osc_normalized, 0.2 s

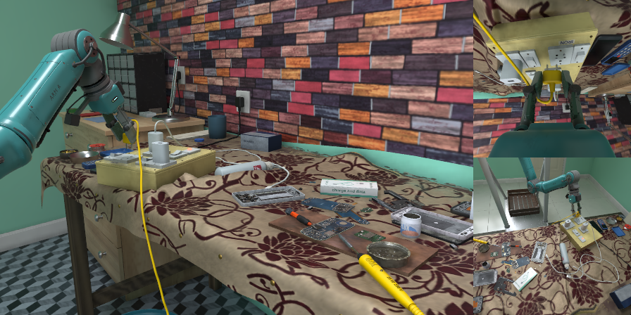R 865 339 128, 50 14 -85, -22 98 4, 35. Camera 385 -571 303, 66 71 -23, 73 -68 -2

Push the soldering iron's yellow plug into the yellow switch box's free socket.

[0.025, 0.087, -0.062, -0.041, -0.037, 0.064, 0.97]
